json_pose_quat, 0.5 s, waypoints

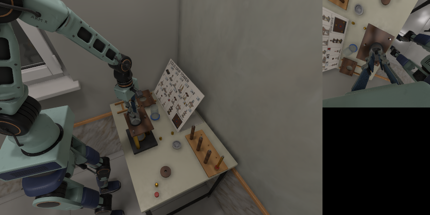R 383 121 268, 1 0 -100, -64 -77 -1, 16. Base. Camera 424 -428 874, 12 66 -74, 97 -23 -4
{"arm": {"position": [0.383, 0.121, 0.268], "rotation": [0.002, -0.940, 0.340, -0.003], "gripper": 0.016}, "base": [0.000, 0.000, 0.000]}

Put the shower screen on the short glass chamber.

{"arm": {"position": [0.475, 0.074, 0.263], "rotation": [0.003, -0.940, 0.340, -0.003], "gripper": 0.074}}
